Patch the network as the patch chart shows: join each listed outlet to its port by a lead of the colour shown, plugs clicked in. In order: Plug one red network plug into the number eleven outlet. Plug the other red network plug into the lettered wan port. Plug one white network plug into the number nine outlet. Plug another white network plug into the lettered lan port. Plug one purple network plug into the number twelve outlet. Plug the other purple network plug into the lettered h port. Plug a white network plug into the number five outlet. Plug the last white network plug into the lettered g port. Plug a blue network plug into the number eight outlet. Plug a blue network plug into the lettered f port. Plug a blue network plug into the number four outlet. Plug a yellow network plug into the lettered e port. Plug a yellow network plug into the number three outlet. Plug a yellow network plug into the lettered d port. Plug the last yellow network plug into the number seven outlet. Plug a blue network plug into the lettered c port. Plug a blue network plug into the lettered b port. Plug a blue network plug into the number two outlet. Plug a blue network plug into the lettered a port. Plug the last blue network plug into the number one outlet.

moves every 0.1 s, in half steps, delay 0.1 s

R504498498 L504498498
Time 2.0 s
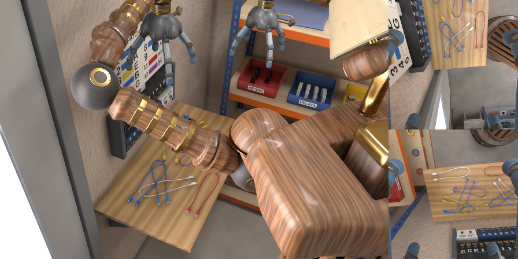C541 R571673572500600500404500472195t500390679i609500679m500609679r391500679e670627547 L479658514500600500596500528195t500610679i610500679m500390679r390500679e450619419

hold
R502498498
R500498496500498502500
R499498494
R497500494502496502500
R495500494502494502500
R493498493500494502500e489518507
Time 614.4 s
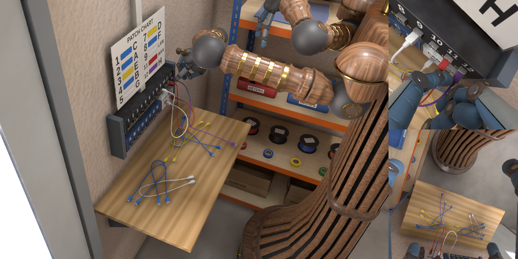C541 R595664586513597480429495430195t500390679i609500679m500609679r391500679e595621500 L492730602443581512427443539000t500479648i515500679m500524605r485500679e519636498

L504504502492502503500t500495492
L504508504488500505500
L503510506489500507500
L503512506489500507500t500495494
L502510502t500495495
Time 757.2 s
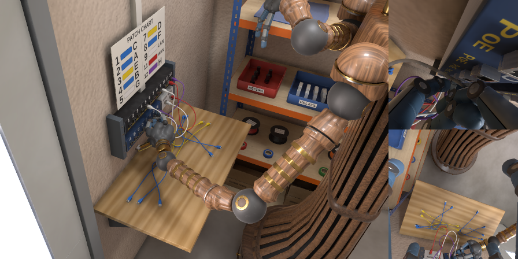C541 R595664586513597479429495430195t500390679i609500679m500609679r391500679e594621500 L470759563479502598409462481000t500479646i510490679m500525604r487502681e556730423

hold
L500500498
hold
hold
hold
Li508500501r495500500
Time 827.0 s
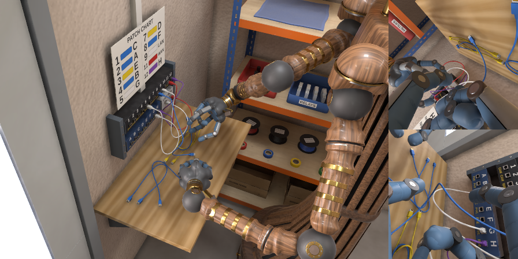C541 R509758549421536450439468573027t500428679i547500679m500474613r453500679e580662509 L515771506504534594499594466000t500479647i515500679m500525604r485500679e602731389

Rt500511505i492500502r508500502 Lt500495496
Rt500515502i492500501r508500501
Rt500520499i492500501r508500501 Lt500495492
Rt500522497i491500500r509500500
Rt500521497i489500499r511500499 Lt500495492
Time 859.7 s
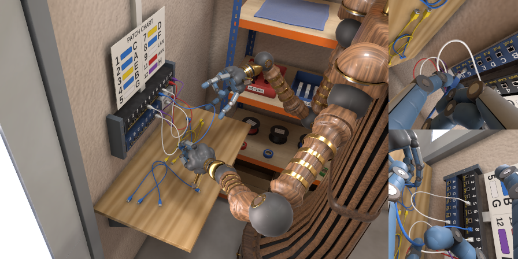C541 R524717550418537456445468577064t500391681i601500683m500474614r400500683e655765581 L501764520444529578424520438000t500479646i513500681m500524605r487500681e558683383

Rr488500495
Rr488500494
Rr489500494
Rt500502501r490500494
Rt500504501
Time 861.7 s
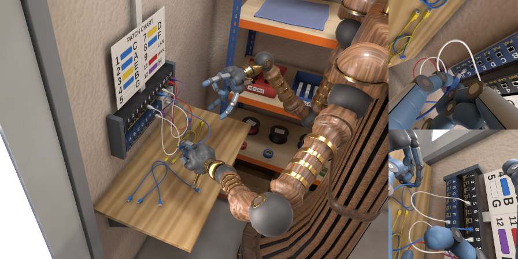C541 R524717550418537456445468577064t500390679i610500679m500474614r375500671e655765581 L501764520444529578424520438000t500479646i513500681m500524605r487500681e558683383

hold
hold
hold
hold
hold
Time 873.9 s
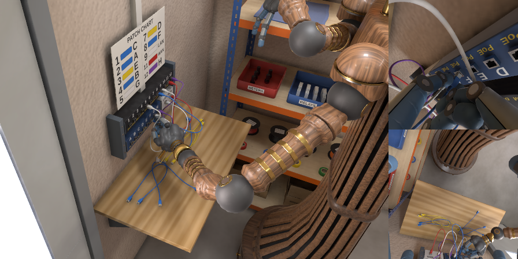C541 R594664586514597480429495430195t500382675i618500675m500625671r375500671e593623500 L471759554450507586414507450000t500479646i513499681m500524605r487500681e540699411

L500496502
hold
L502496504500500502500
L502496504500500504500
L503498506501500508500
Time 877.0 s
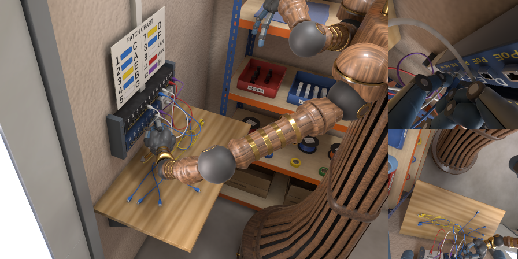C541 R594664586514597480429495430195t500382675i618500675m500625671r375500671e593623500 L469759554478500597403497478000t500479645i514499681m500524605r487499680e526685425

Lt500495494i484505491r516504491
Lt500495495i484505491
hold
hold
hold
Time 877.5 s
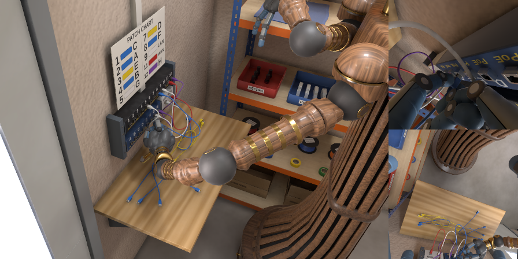C541 R594664586514597480429495430195t500382675i618500675m500625671r375500671e593623501 L469759553479500598402498479000t500479646i513501680m500525604r487501680e527686424

hold
hold
hold
hold
hold
L500498504500494500500
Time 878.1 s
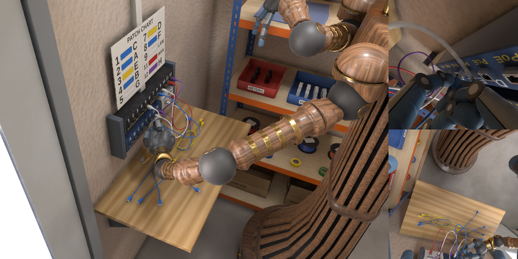C541 R594664586514597480429495430195t500382675i618500675m500625671r375500671e593623501 L469759553479500598402498479000t500479646i513501680m500524605r487501680e527686424

L503498506500488500500
L503498506500486500500
L502496504500486500500
hold
L498496504500496502500
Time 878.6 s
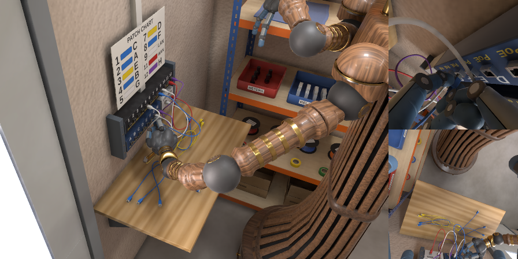C541 R594664586514597480429495430195t500382675i618500675m500625671r375500671e593623501 L470759554472500596404498472000t500479647i513502680m500525604r487501680e531690420

hold
L498498502500498500500
hold
Lt500495493i491497495r510497495
Lt500495494i487496493r515496492
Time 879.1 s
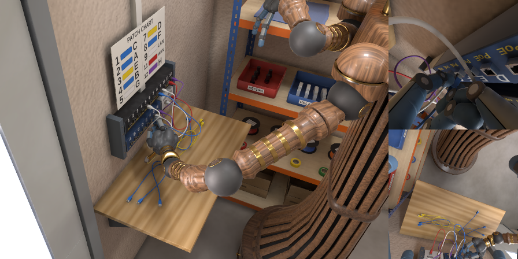C541 R594664586514597480429495430195t500382675i618500675m500625671r375500671e593623501 L470759554469500595405498469000t500479646i513502680m500524605r487502680e531691419

Li485495491r516496491
Lt500495495i484498491
Lt500495495i484501490r516501490
Lt500495496i484504491r516504491
hold
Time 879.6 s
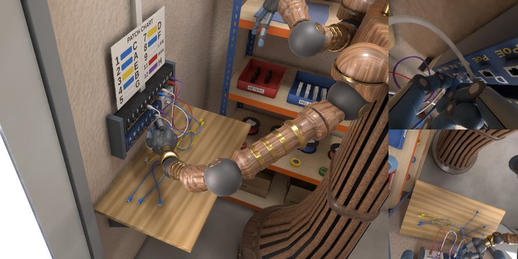C541 R594664586514597480429495430195t500382675i618500675m500625671r375500671e593623500 L469759554469500595405498469000t500479648i513497680m500524604r487497680e531691419

hold
hold
hold
hold
L498496502
L496496502
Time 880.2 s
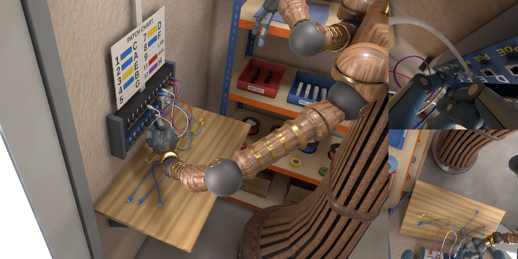C541 R594664586514597480429495430195t500382675i618500675m500625671r375500671e593623500 L470759554469500595405498469000t500479649i513499680m500524605r487499680e531691419

L494498503
L492498505
L492496505
L492496503
L492498503
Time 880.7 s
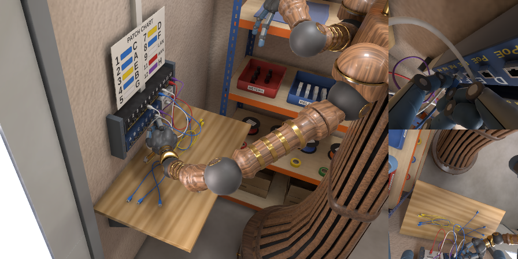C541 R594664586514597480429495430195t500382675i618500675m500625671r375500671e593623501 L469759554469500595405498469000t500479649i513497680m500524605r487498680e531691420

hold
hold
L494498505
L492498505
hold
L490496505
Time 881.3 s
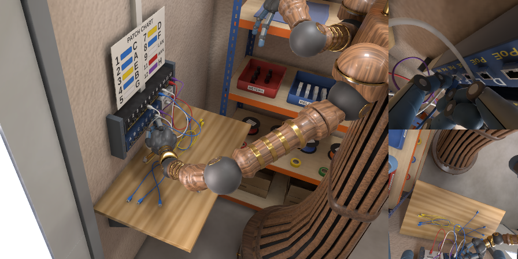C541 R594664586514597480429495430195t500382675i618500675m500625671r375500671e593623501 L468759554469500595405498469000t500479649i512496679m500524605r487497680e531691420

hold
hold
L493498507
hold
hold
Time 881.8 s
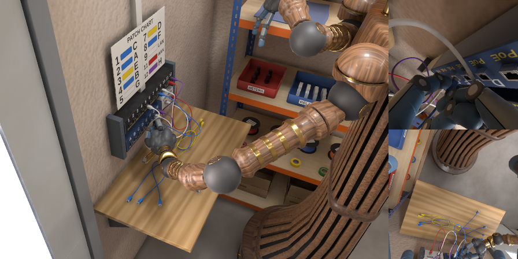C541 R594664586514597480429495430195t500382675i618500675m500625671r375500671e593623501 L468759554469500595405498469000t500479649i512495679m500524605r487496680e530690421

hold
L495496507
L497496506
L500498504
L504498504
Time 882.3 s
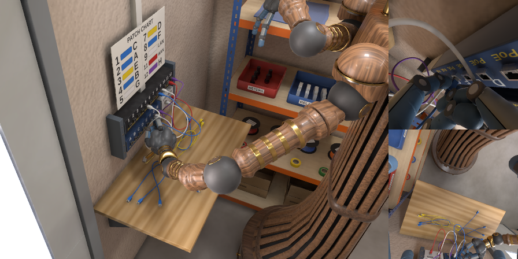C541 R594664586514597480429495430195t500382675i618500675m500625671r375500671e593623501 L468759554469500595405498469000t500479649i512495679m500524605r487496680e530691420

L506498503
L504498504
hold
hold
hold
Lt500495493i507500501r493500501
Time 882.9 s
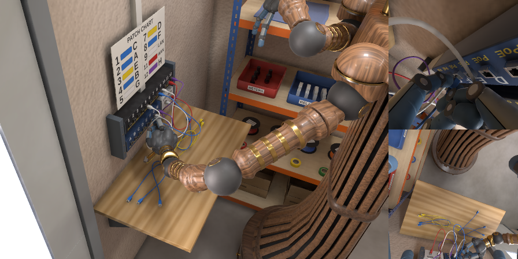C541 R594664586514597480429495430195t500382675i618500675m500625671r375500671e593623501 L469759554469499595405498469000t500479649i513499680m500524605r487499680e531691420

Li508500501r492500501
Lt500495494
Lt500495494i506500500r493500500
L504496502t500495492i502501499r498500499
Li500501499r500501499
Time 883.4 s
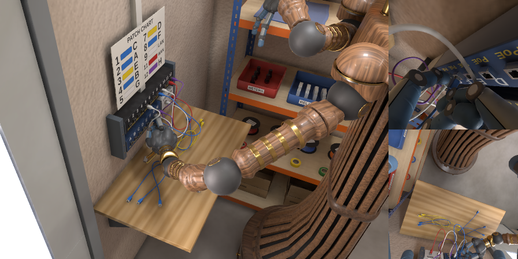C541 R594664586514597480429495430195t500382675i618500675m500625671r375500671e593623501 L469759555469499595405498469000t500479648i520499680m500524605r479499680e531691420

Lt500495492
hold
hold
L506498497500500498500t500495494
L510498495t500495495
L512498495500504498500
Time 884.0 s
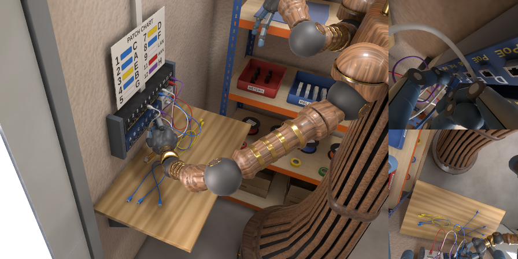C541 R594664586514597480429495430195t500382675i618500675m500625671r375500671e593623500 L469759554468500595405499468000t500479647i520500679m500524604r480500679e531691419

L512498495500510496500t500495496
L508498499500514498500
L506498503500518500500
L508498505500516500500t500495492e482486528
L507498505498510500500e493500515
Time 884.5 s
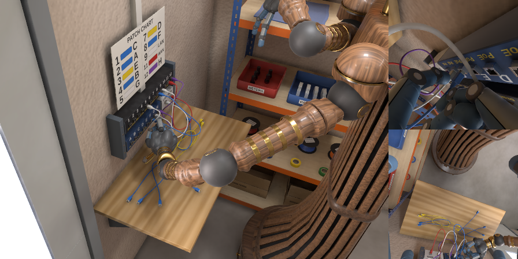C541 R594664586514597480429495430195t500382675i618500675m500625671r375500671e593623500 L471759553480500598402500480000t500479649i520500679m500524605r480500679e528686423

Lt500495492
hold
hold
L504498502
Lt500495494i492500499r508500499
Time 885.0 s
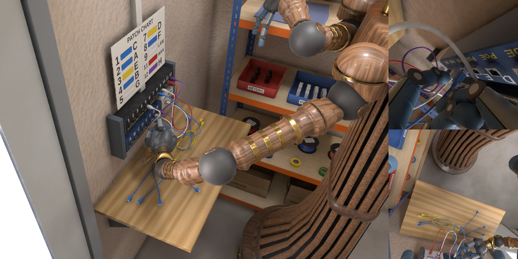C541 R594664586514597480429495430195t500382675i618500675m500625671r375500671e593623500 L472759554482500598402500482000t500479647i520500679m500524604r480500679e527685424

Lt500495495r509500498
Lt500495496i491500498r510500498
Lt500495495i488500496r511500496
Lt500495492i488500495r512500495
Li487501493r514500493
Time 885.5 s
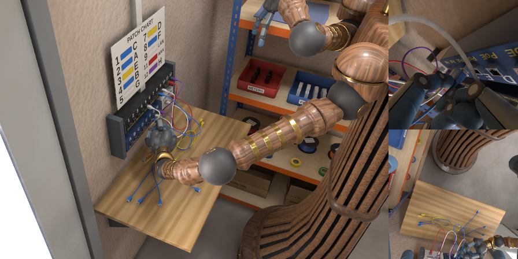C541 R594664586514597480429495430195t500382675i618500675m500625671r375500671e593623500 L472759554482501598402500482000t500479648i512500678m500524605r488500678e527685424

Lt500495492i484501490r516500490
hold
Lt500495494r516500490
Lt500495495i484502490
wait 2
L500496502
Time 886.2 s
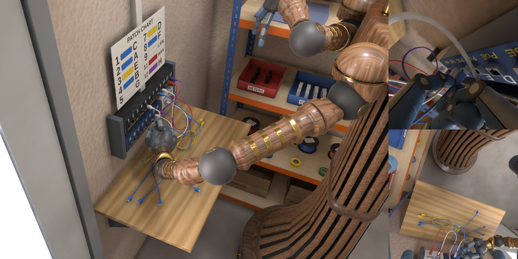C541 R594664586514597480429495430195t500382675i618500675m500625671r375500671e593623500 L472759554482501598402500482000t500479647i511500678m500524604r489500678e527685424

L498496502
L494496503
L490496503
L488496503
L486498503e501516508
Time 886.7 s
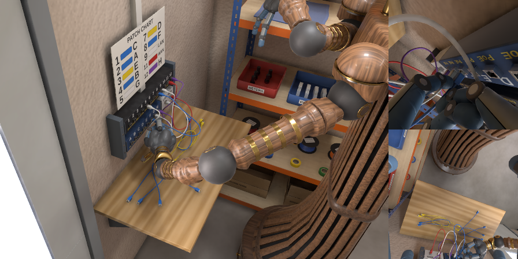C541 R594664586514597480429495430195t500382675i618500675m500625671r375500671e593623500 L471759554483501599401500483000t500479647i511497678m500524605r489497678e527685424

L484498505e504520504
L484498503e502514504
L482496506
L482498506
L485498507
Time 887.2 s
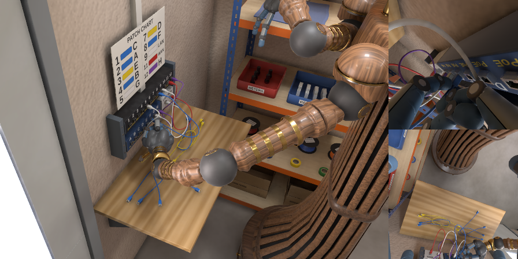C541 R595664586514597480429495430195t500382675i618500675m500625671r375500671e593623501 L469759554483501599401500483000t500479648i511494678m500524604r489494678e527687424

L484496505
hold
R502500502 Lt500495492i486512492r514512492
Li484512491r516512490
Lt500495493i484512490
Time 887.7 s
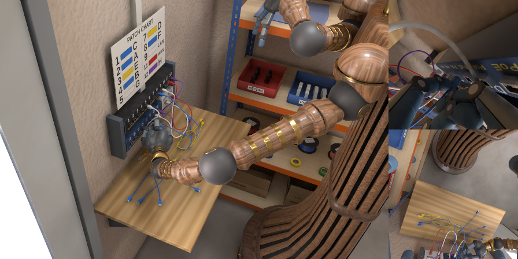C541 R595664586513597480429495430195t500382675i618500675m500625671r375500671e593623501 L468759554484501599401500484000t500479646i511492678m500524605r489492678e527687426

hold
Lt500495495r516512490
Lt500495495
L492496503
L496496502
L502498502
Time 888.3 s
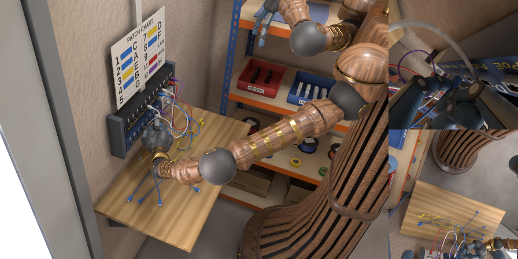C541 R594664586514597480429495430195t500382675i618500675m500625671r375500671e593623501 L469759554484501599401500484000t500479647i511494678m500524605r489494678e527687425

L508498499
L510498499
L510498499
hold
hold
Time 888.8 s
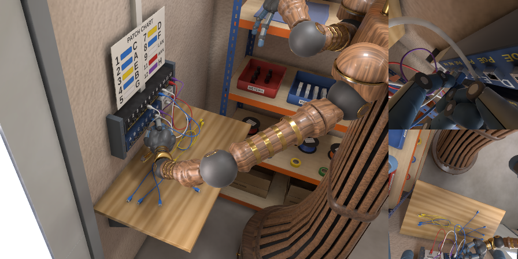C541 R594664586514597480429495430195t500382675i618500675m500625671r375500671e593623501 L471759554483501598401500483000t500479647i511502678m500524605r489502678e528687423

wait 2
Lt500495495i508500501r492500501
Lt500495496
Lt500495495
Lt500495492i508499500r492499500
Lt500495492i504498500r496499500
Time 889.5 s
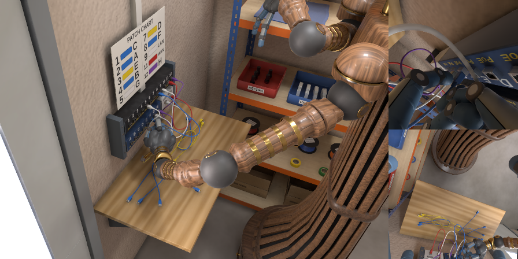C541 R594664586514597480429495430195t500382675i618500675m500625671r375500671e593623500 L471759554482501598402500482000t500479649i516502678m500524605r484502678e528687423

Lt500495492i502498500r498498500
Lr500499501
Li499499501
Lt500495494
Lt500495495
Lt500495495
Lt500495496
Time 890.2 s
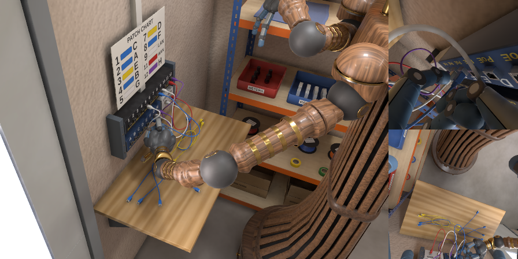C541 R594664586514597480429495430195t500382675i618500675m500625671r375500671e593623500 L471759554482500598402500482000t500479647i520500679m500524604r480500679e528687423

Lt500495495
L506498495t500495492
L507498487t500495492
L510498475t500495492
L511498463
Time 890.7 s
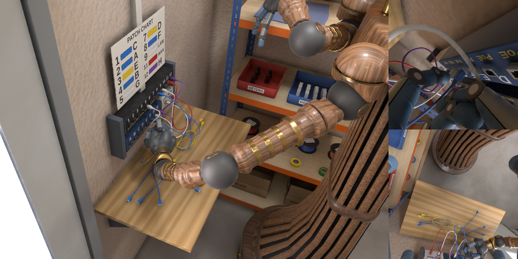C541 R594664586514597480429495430195t500382675i618500675m500625671r375500671e593623500 L471759552482501598402500482000t500479646i520500679m500524605r480500679e529687422

L511496445
L512496431502500500500t500495494e517490462
L512498427504498498500t500495495e524500458
L510498431506494495500t500495495
L513498445509490491500t500495496
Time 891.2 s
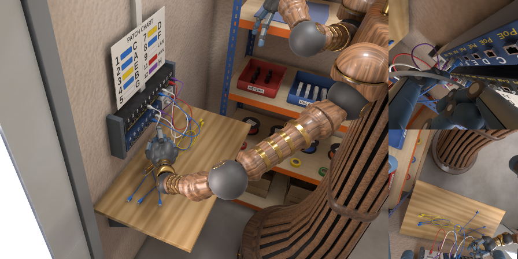C541 R594664586514597480429495430195t500382675i618500675m500625671r375500671e593623500 L474759534480499598402502480000t500479647i520500679m500525604r480500679e534684411

L515498463513484487500t500495495
L518498476515480483500t500495492
L521496486516478480500t500495492
L521496490516476480500t500495492
L519496492516474478500
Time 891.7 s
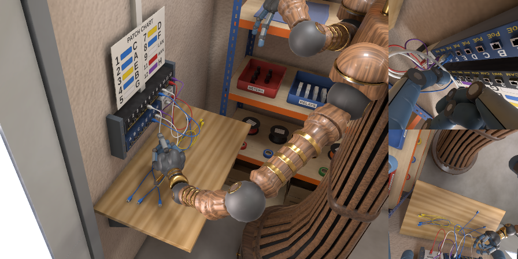C541 R594664586514597480429495430195t500382675i618500675m500625671r375500671e593623501 L477759525463491592409520465000t500479646i520500679m500524605r480500679e545692399

L519494492514474479500
L521494492514476477500t500495494
L521494490512476477500t500495495
L519494490510476477500t500495495e586566478
L519494490510474477500t500495496e595574486
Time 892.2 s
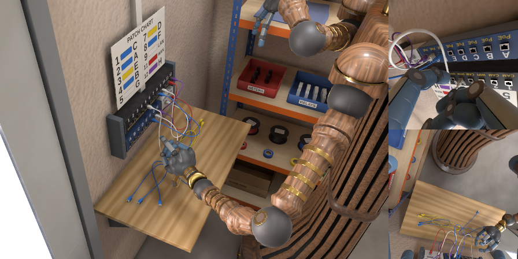C541 R594664586514597480429495430195t500382675i618500675m500625671r375500671e593623501 L481758522440491579426544449000t500479647i520500679m500525604r480500679e564707390

L521494492510474475500t500495495e596572496
L519492492508478475500t500495492e593566506
L516492495506480477500t500495492e579556511
L516490495504480478500t500495492e526516502
L518492494504480476500e479480490
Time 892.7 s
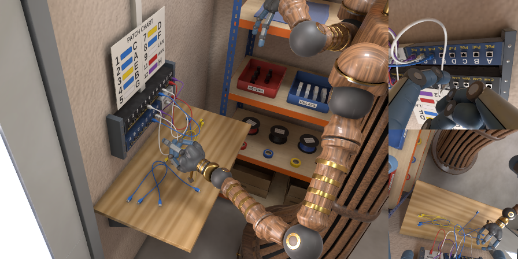C541 R595664586514597480429495430195t500382675i618500675m500625671r375500671e593623501 L485756519423501563452563440000t500479646i520500679m500524605r480500679e590726389

L517494492504478474500t500495494e463468489
L515492493502478472500e461472495
L515492493500478472500t500495495e462474499
L517494492499478470500t500495495e460478504
L516494495499480470500t500495496e459480508
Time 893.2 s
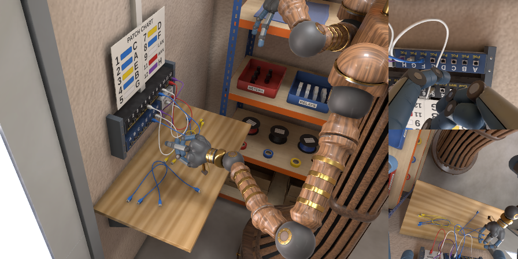C541 R594664586514597480429495430195t500382675i618500675m500625671r375500671e593623501 L489756516414522547482573434000t500479647i520500679m500525604r480500679e583719387

L514496497499480470500t500495495
L514500499499480468500t500495492
L512502501497482468500t500495492
L512504501495482468500t500495492
L512506501495482466500
